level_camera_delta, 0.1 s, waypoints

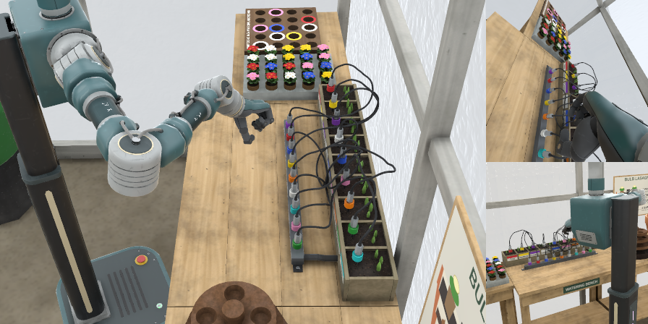R 8 973 1175, 30 94 -16, 50 -1 87, 14, tips 17 26 106, 17 68 107, 6 43 74, -10 40 66, -21 39 59. Base. Camera 1192, -2 67 74, 100 3 0

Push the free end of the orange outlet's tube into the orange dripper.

R459500532505492510501t500500500i500500500m500500501r500500500l500500499 B500500500
